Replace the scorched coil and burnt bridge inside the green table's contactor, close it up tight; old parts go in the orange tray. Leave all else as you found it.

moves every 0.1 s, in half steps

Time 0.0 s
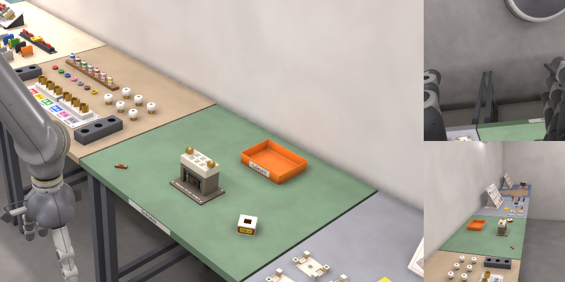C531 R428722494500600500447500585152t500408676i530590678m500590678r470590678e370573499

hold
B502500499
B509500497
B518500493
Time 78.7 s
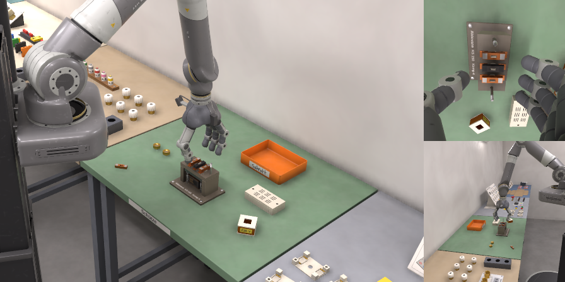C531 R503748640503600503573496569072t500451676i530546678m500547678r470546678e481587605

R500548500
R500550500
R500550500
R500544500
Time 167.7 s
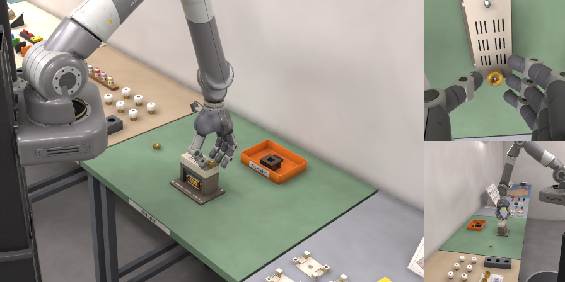C531 R511748631500600500575500566033t500471676i530527678m500527678r470527678e480588608

R502500499500386500500
R499500498500386500500
R501500497500386500500
R502500499500384500500
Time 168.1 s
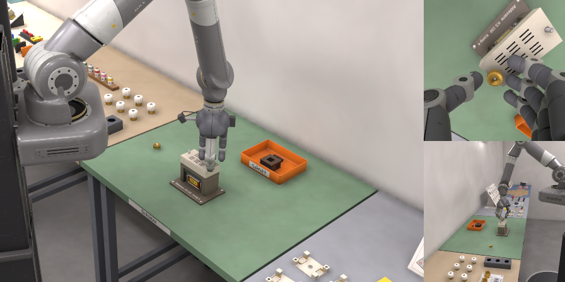C531 R511748631500600500496500600033t500471676i530527678m500527678r470527678e485588601

R503500501500384500500
R500500500500386500500t500501500m500499500r500499500e521508470
R500502500500386500500t500504499i500498499m500498499r500497499
R500504500500386500500t500506500i500494500m500493500r500493500
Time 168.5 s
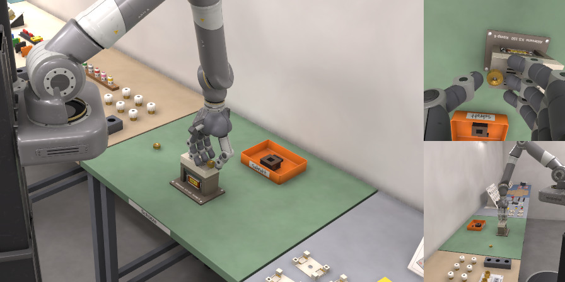C531 R511748631500600500419500559031t500472675i530526678m500526678r470526678e490590594

R503504501500386500500t500509500i500490500m500490500r500495500
R500504500500406500500t500504500i500496500m500496500r500496500
R500502500500454500500t500501500i500496500m500501499r500495500
R500500500t500501500i500501500m500497499r500499500
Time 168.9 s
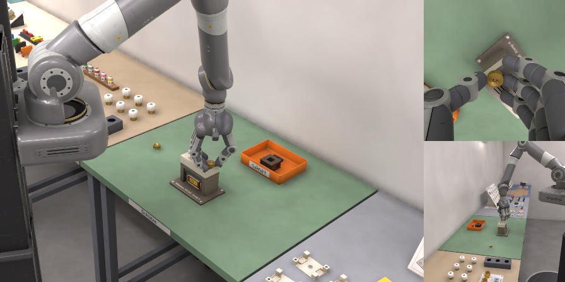C531 R511749631500600500400500498023t500477676i530519678m500523678r470520678e494592588

Rt500505499i500498500m500494499r500499500
Rt500508497i500497499m500492499r500498499
R500500500500522500500t500512495i500495498m500491497r500496498
R500500500500570500500m500491497r500496498
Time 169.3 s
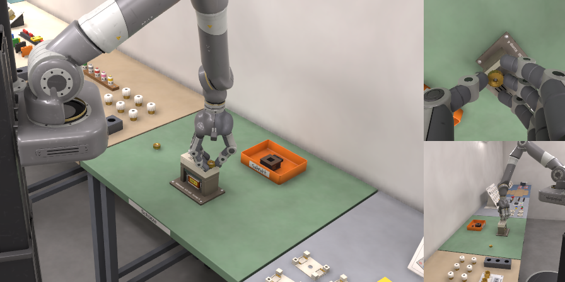C531 R511749631500600500401500512020t500479675i530515676m500523679r470517677e494592588

R499500498500604500500t500512496i500496499m500490497r500496499
R497500499500614500500m500489497
R498500501500616500500
R498500501500616500500
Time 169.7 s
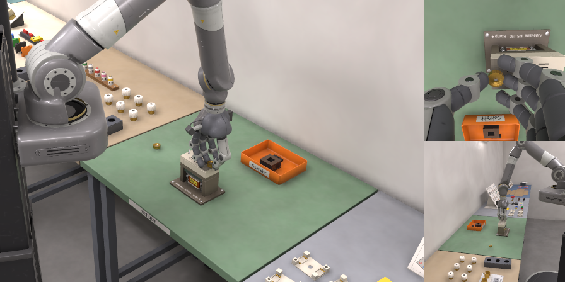C531 R511749631500600500446500584020t500480675i530513676m500523679r470514676e489590595

R496500501500616500500m500488497
R497500503500616500500i500499500r500499500
R499500503500616500500
R499500503500616500500
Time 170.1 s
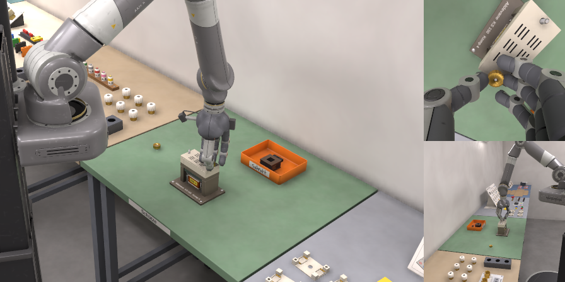C531 R511749631500600500533500595020t500480675i530512676m500523679r470513676e484589603

R499500503500616500500
R501500502500616500500
R501500504500616500500e470502542
R501500504500616500500
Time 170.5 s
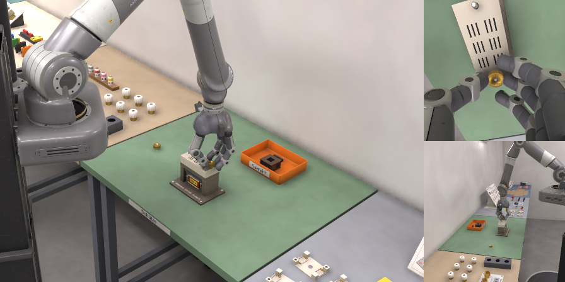C531 R511749631500600500594500533020t500480675i530512676m500523679r470513676e478588611

R501500502500616500500
R503500501500616500500
R503500501500616500500
R503500501500614500500
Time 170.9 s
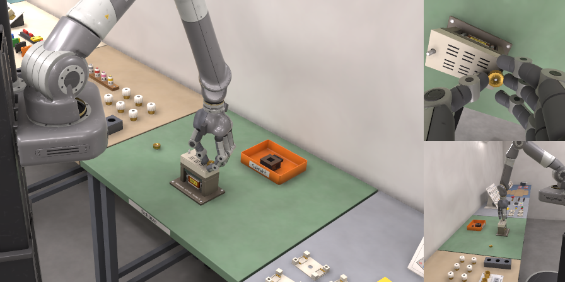C531 R511749631500600500585500447020t500480675i530512676m500523679r470513676e472589619

R503500501500614500500t500512496m500487496
R502500499500616500500
R502500499500616500500
R502500499498614501500
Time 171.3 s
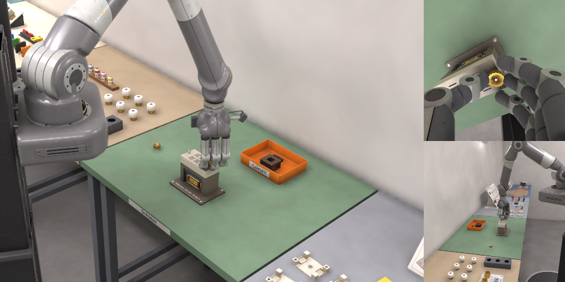C531 R511749632500600500511500401020t500480675i530512676m500523679r470513676e464592628

R501500497498614501500t500506498m500492498
R501500497500616500500t500501500m500499500
R499500498500570500500t500499500i500502500m500501500r500502500
R499498498500476500500t500497500i500503500m500502500r500503500
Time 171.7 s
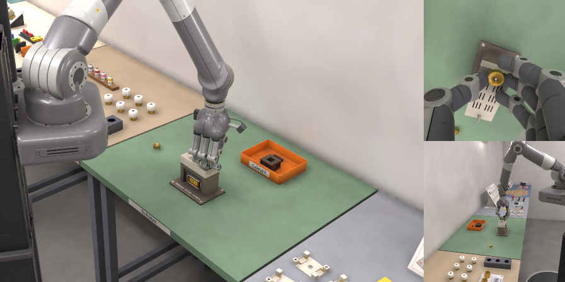C531 R511749632500600500453500412023t500478676i530512676m500524680r470513676e457597637

R499498498500408500500t500496499i500505500m500503499r500505500
R499498498500386500500t500493500i500510501m500506499r500509501
R498496501500384500500t500493499i500511501m500503499r500510501
R498496501500384500500t500496500i500509501m500501499r500508501
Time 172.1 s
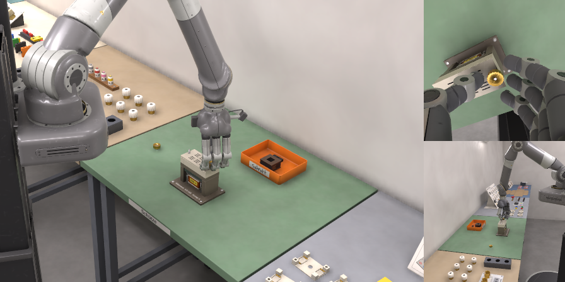C531 R511748632500600500537500407034t500472675i530523677m500529678r470523677e464592628

R499498498500384500500i500505501r500505501
R499500498500384500500i500503501m500499500
R499500498500386500500
R500500500501386502500
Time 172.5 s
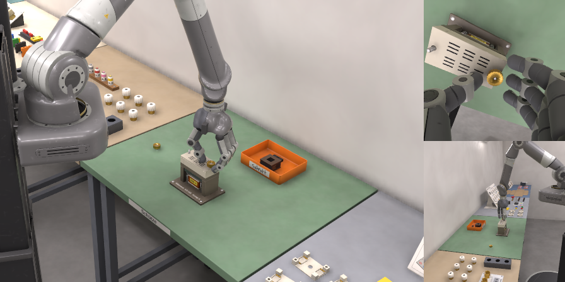C531 R511748631500600500596499471033t500471675i530526678m500528678r470526678e471589619

R500500500501386502500
R499502498500386500500t500504499i500498500m500497499r500498500
R499502498500386500500t500506501i500494501m500493500r500494501
R501504497501386502500t500501500i500501500m500499500r500501500
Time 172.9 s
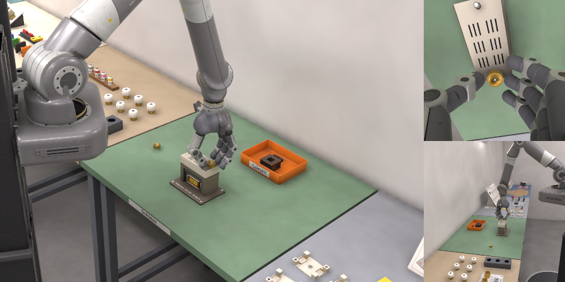C531 R511748631500600500583500557026t500474676i530524678m500524678r470523678e478588611

R501504497501408502500t500504499i500498499m500497499r500498499
R501502497500456500500t500505500i500495500m500495500r500495500
R498500501500490500500t500504500i500496500m500496500r500496500
Rt500498501i500496501m500501501r500496501
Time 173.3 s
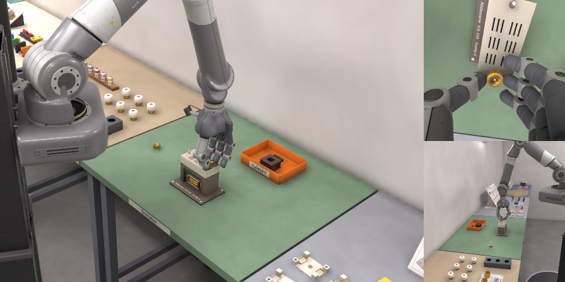C531 R511749631500600500561500579023t500477676i530521678m500523679r470520678e481588608

R500500500t500501500i500499500m500499499r500499500
R500500500500524500500t500506498i500498499m500496498r500498499
R500500500500570500500t500512496i500495498m500492498r500495498
R498500501500604500500t500514495i500494498m500491498r500494498
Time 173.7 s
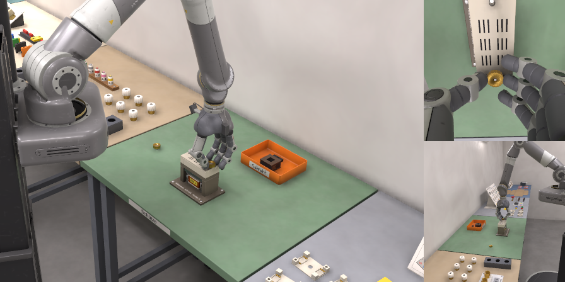C531 R511749631500600500585500553021t500479675i530517677m500523678r470517677e480588609

R501500502500614500500
R501500502500614500500t500512496i500497499m500489497r500497499
R503500501499616498500i500498499r500498499
R503500501499616498500m500488496
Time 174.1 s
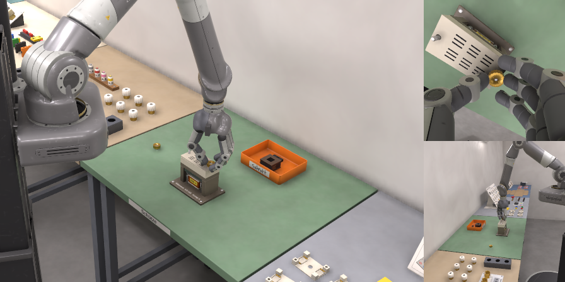C531 R510749631500600500594500467020t500481675i530513676m500523679r470513676e474589617

R503500501500616500500
R504500501500616500500i500499500m500487496r500499500
R504502499500616500500
R504502499500614500500
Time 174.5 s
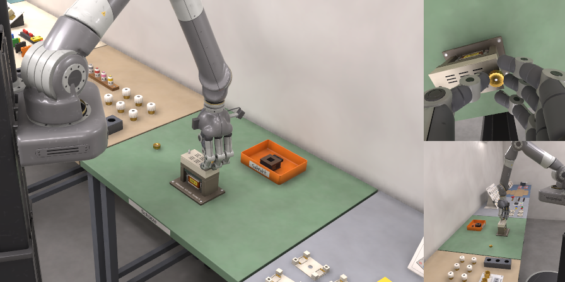C531 R511749632500600501533501406019t500481675i530512675m500524679r470512675e467591626

R501502497498616501500
R501502497497616499500t500506498m500492498
R497504499497614499500t500501500m500499500
R499504498500592500500t500498500i500502500m500501500r500502500
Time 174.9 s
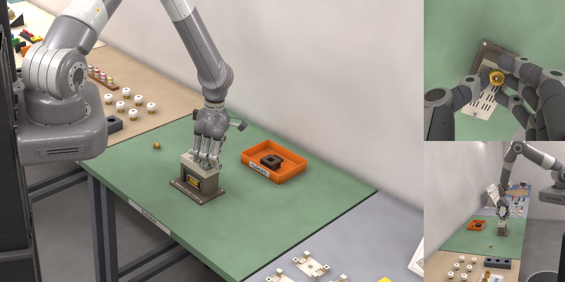C531 R511748632500600500450500414021t500481675i530512675m500525679r470512675e457596636

R501504496500546500500t500497500i500503500m500502499r500503500
R501504496t500495500i500505500m500503499r500505500
Rt500492500i500510501m500506499r500510501
Rt500490501i500511502m500504500r500512502
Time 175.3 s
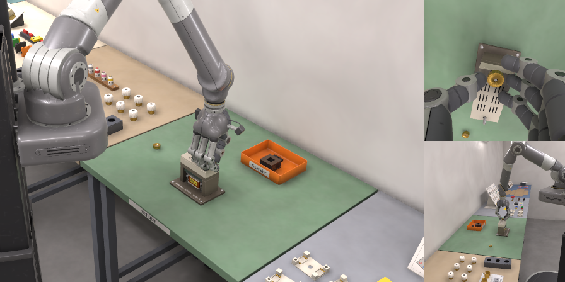C531 R511749631500600500440500420031t500475675i530520676m500529678r470519676e456598638

R500500500500500500500t500493501i500510502m500501500r500510502
Rm500499500
R500486500r500503501
R498466501t500499500i500503501r500503501
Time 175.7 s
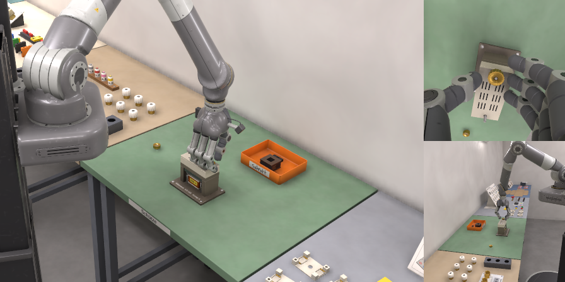C531 R511747632500600500440500420036t500470676i530527678m500529678r470527678e455597637

R494448506500488500500t500498500i500503500m500501500r500504500
R486438515500470500500t500498500i500503500r500503500
R477454531498444501500i500502500
R465484546498418501500
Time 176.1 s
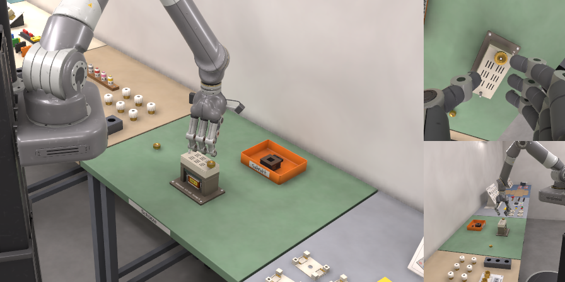C531 R507736637500600500468500405039t500468676i530530678m500530678r470530678e449588634

R459506554500404500500
R460514556500400500500
R460516556500400500500
R458516556500402500500
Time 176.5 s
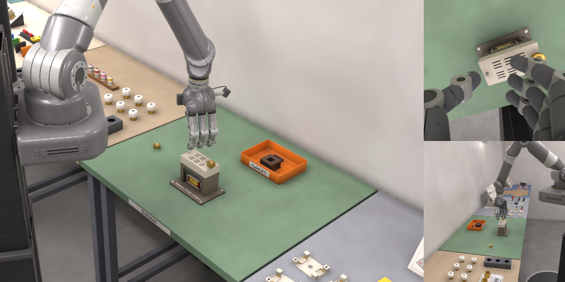C531 R498739649501600500544500410039t500468676i530530678m500530678r470530678e448586632

R458516556500402500500
R458516556501402502500
R457516555501402502500
R457518555500402500500
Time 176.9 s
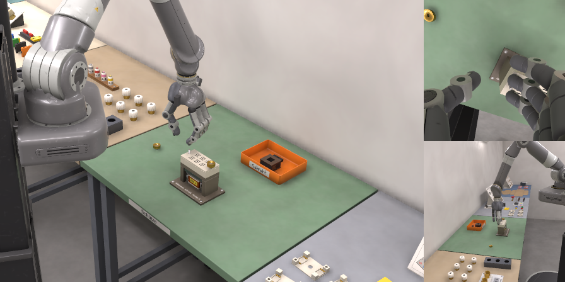C531 R489743662500600500594500466039t500468676i530530678m500530678r470530678e449588632

R458518556500402500500
R458516556501402502500
R459516554501402502500
R459516554502402499500
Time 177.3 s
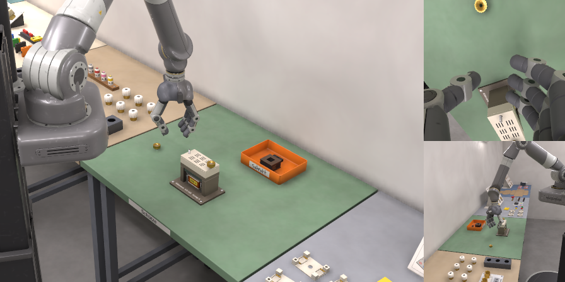C531 R480747674500600499591500541039t500468676i530530678m500530678r470530678e451591635

R457516555502402499500
R458516556500402500500
R460518556500402500500
R459518554501402502500
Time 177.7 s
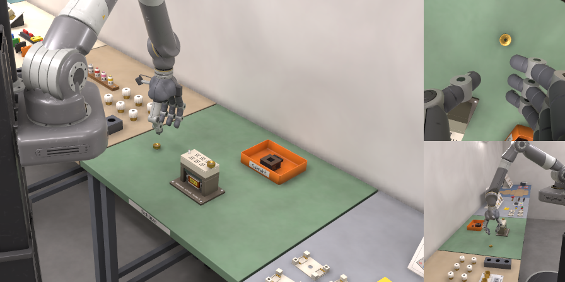C531 R470751687500600500537500593039t500468676i530530678m500530678r470530678e452596638

R462530549501412502500
R468550542500424500500
R478558529500450500500
R489552512502478499500
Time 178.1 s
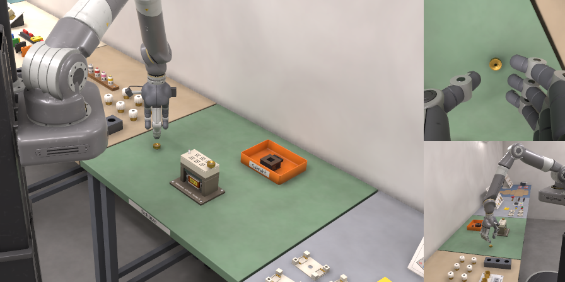C531 R464761695500600499489501599039t500468676i530530678m500530678r470530678e454607644

R498532501
hold
R502500499
hold
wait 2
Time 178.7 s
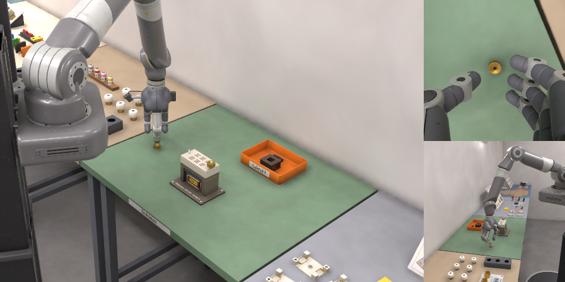C531 R464764695500600500488500599039t500468676i530530678m500530678r470530678e454610645

R500520500501500502500
R500540500499498503500
R499548498
R500542500t500504500i500496500m500495500r500496500
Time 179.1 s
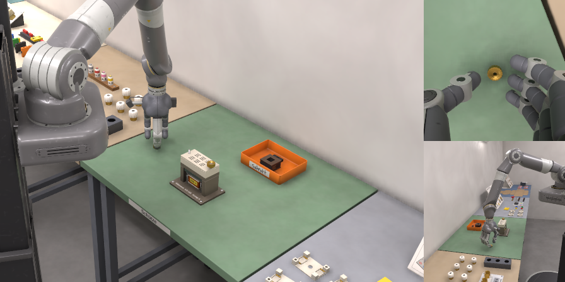C531 R464771695499600499487501599039t500468676i530530678m500530678r470530678e456616647

R499528498t500512500i500488500m500488500r500488500
R499512498m500488500
R500504500t500512500i500488500m500489500r500488500
Rt500501499i500500499m500499499r500500499
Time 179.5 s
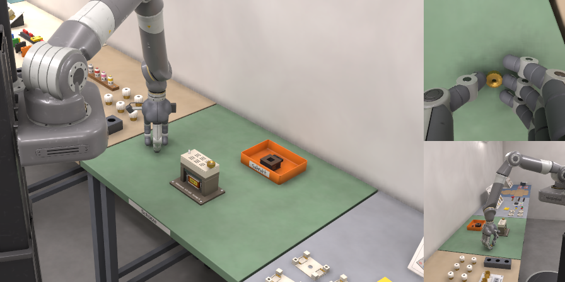C531 R464775695499600500487500599021t500477676i530519678m500521679r470519678e456620648

Rt500503498i500502499m500498498r500501499
Rt500506497i500502499m500496498r500501499
R500498500
R501482497t500506498i500498500m500494499r500498500
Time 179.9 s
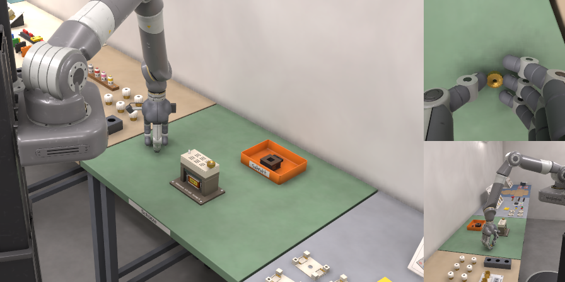C531 R464775695499600500487500599021t500478675i530520677m500522678r470519677e456620648

R503462497500498500500m500493498
R510440486500486500500i500498500m500492498
R519430468500468500500
R535430446500444500500
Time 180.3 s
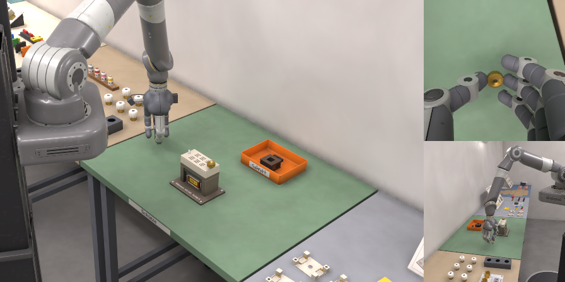C531 R466763692500600500475500597021t500478675i530518677m500522679r470517677e458609643

R548438429500424500500t500505499i500499500
R555442418500414500500
R556442416498412501500
R556440416498410501500m500491498r500499500
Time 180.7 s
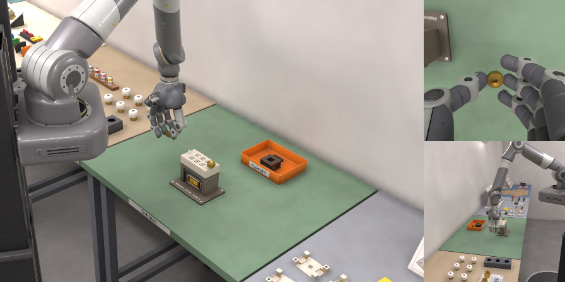C531 R478750675500600501423500564021t500478675i530517677m500523679r470517677e470595626

R558442415498410501500e550452405
R557446418498414501500e541458404
R550452424498418501500e538466405
R542480435498430501500t500506498i500499500m500490497r500499500e533486430
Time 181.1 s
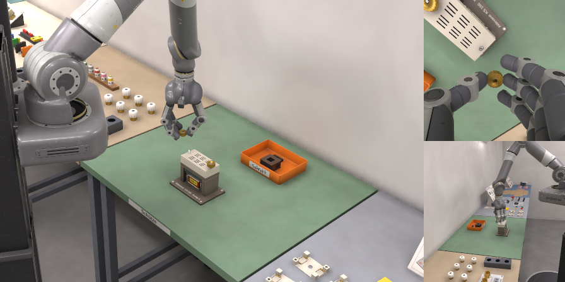C531 R490738656500600500400500502021t500478675i530517677m500522679r470516677e480585604

R533512449500446500500e532506462
R520534472500470500500
R506538492498490501500
R500524500
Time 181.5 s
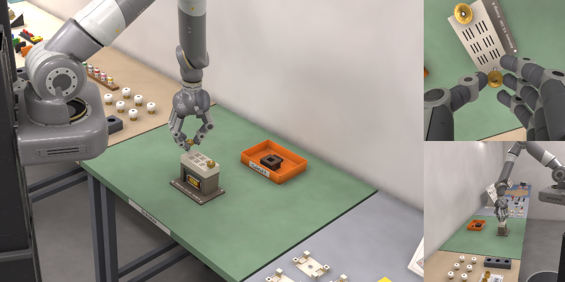C531 R494743649500600500403500475021t500478675i530516677m500522679r470516677e485588600

hold
hold
hold
R500500500
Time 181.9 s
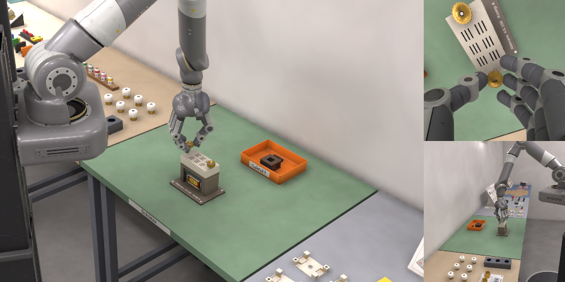C531 R494744649500600500403500476021t500478675i530516677m500522679r470516677e486589601

R499502498
R499506496
R499508498
R500508500502500499500
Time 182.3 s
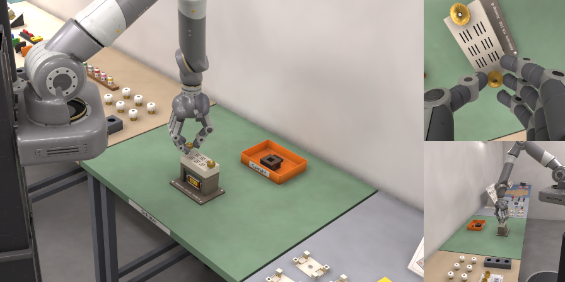C531 R494745649500600500403500476021t500478675i530516677m500522679r470516677e486590602

R500508500
R499508498
R500508500
R500508500
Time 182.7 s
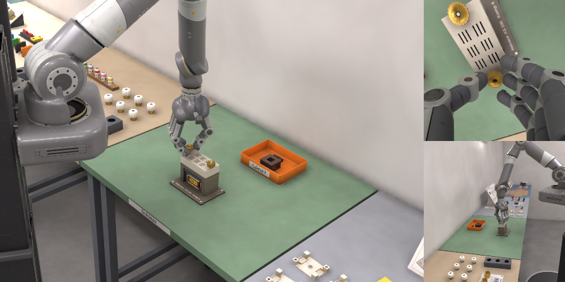C531 R494747649500600500403500476021t500478675i530516677m500522679r470516677e486591603

R500508500
R500506500
R500504500
hold
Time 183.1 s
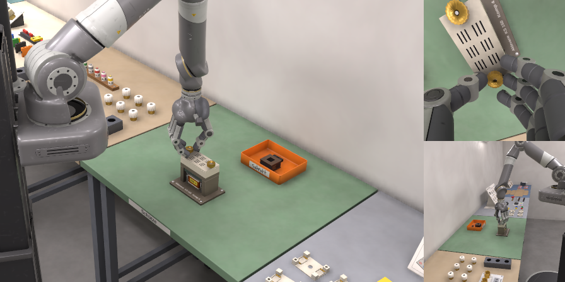C531 R494748649500600501403500476020t500478676i530516677m500522679r470516677e487592603

hold
R499502498500524500500t500508498i500499500m500489497r500499500
R499502498500570500500m500489496
R499500498498604501500
